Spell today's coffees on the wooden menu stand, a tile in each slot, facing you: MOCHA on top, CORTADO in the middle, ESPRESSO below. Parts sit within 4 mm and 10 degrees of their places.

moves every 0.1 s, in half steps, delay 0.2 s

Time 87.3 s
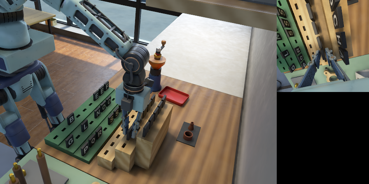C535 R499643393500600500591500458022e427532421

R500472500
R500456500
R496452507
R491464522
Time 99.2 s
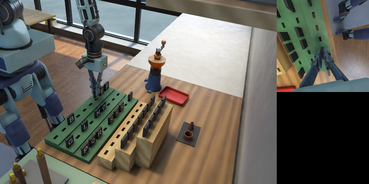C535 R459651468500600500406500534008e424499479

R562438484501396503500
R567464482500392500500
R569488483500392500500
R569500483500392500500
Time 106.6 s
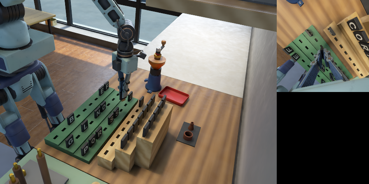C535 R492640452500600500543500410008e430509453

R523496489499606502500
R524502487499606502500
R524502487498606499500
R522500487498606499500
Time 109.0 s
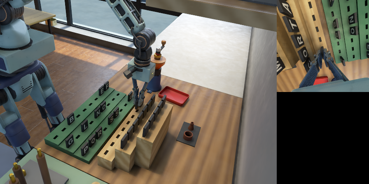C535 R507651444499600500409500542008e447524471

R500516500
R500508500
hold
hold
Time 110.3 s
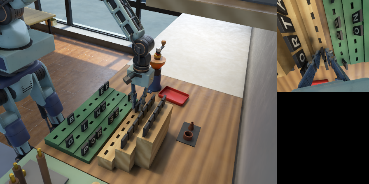C535 R507655444500600500409500542022e447525471

R484450483
R468462462
R448482438
R431498419
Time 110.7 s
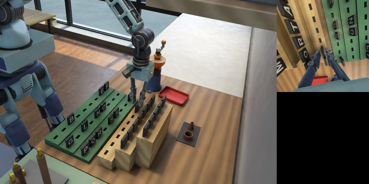C535 R505645442501600499409501542022e442518470

R423504408
R417506405
R417510405
R417514405
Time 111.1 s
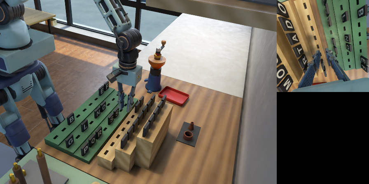C535 R489645424500600500409501542022e436513459

R417516405501502503500
R421516407
R426516414
R440516432e474506449
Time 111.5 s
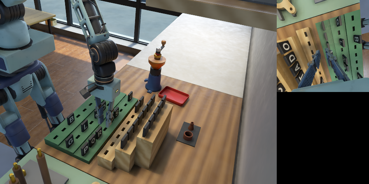C535 R469648401500600500409500542022e430513445

R460514454498500499500
R479510474
R493508492
hold
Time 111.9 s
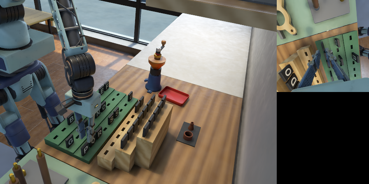C535 R459651390500600500409500542022e426515437

hold
R500500500
hold
hold
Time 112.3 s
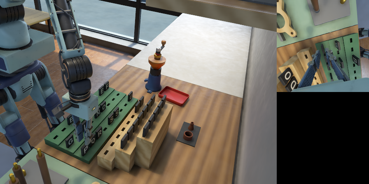C535 R459652390500600500409500542022e426515437

R499518502
R497536501
R498548499
R500548500
R500534500
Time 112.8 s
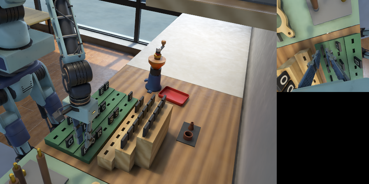C535 R459658390500600500409500542022e428519434

R500518500500500500478
R501508498
R500506500
hold
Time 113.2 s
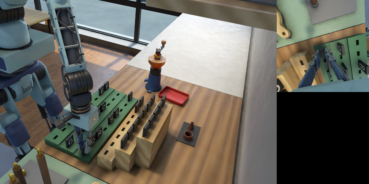C535 R459663390500600500409500542009e430522432

hold
R500486500
R501464503500498500500
R505430507500482500500
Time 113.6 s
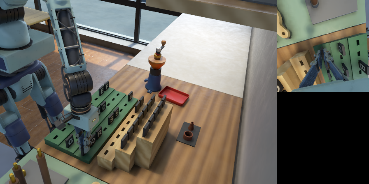C535 R459661390500600500409500542008e429522433

R515406514500462500500
R528394529502432501500
R541398543502408501500
R548424551500396500500
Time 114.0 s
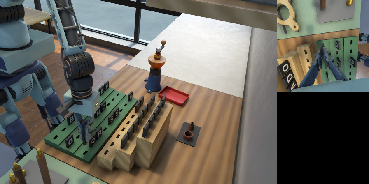C535 R463641395500600500400500505008e423510439

R553454555500392500500
R555484556502392501500
R555502556502392501500
R555510556501392498500
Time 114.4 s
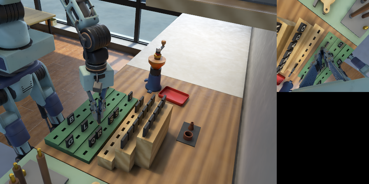C535 R473632405500600500421500439008e419505443

R554512558501392498500
R555512556501394498500
R555512556501394498500
R555510556501394498500
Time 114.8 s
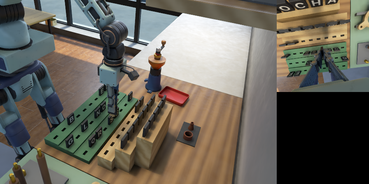C535 R487635419500600500499500400008e423508442

R552510557501392498500
R550510552501394498500
R546510547501400498500
R534510535501422498500
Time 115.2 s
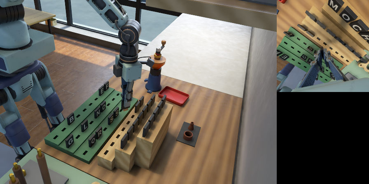C535 R497637429500600500565500424008e428514440

R521510521500448500500
R509508509500474500500
hold
hold
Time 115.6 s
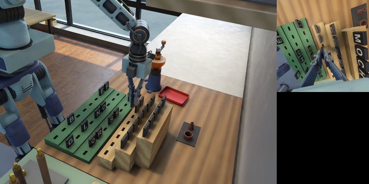C535 R502639434500600500590500457008e431519438

hold
R500500500500500500500
hold
R499504502
R499518502
R502534501
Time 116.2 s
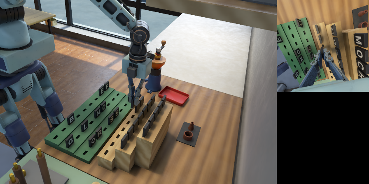C535 R502639434500600500591500458008e431519438

R502548501
R500552500500498500500
R501544498
R500534500
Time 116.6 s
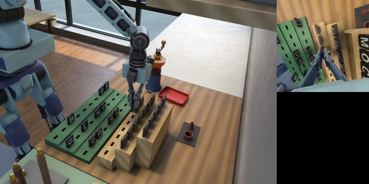C535 R502649434500600500591500458008e434524437

R500524500
R500518500
hold
R500506500
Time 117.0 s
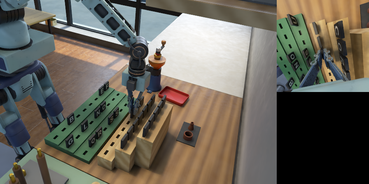C535 R503654434500600500591500458008e436527437

hold
hold
R500506500500500500514
hold
hold
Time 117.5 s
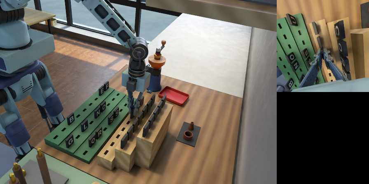C535 R503654434500600500591500458010e436527437

hold
R500488500
R500468500
R496454498
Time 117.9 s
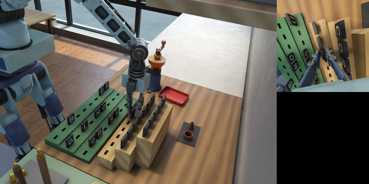C535 R502655434500600500591500458022e436527437

R493448496
R480462486
R459482471
R431498450502502501500e454476466
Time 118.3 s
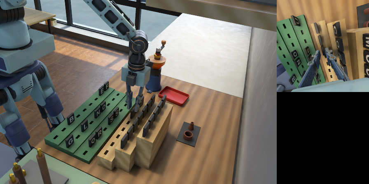C535 R502645434501600500591499458022e431520437

R408506434e441474457
R400512428
R402520431
R420524445
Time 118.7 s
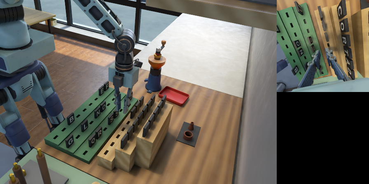C535 R482645420501600500591500458022e420514430

R447524463
R472522480
R488516492
R496508498
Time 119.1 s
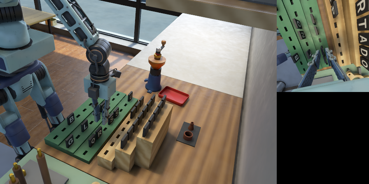C535 R470650412500600500591500458022e413514425

hold
hold
hold
R502518501
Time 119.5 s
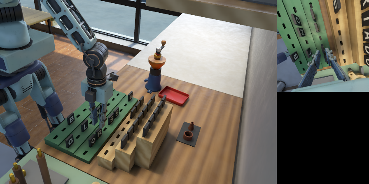C535 R469651411500600500591500458022e414515424

R502536501500502500500
R502548501
R500550500
R500536500
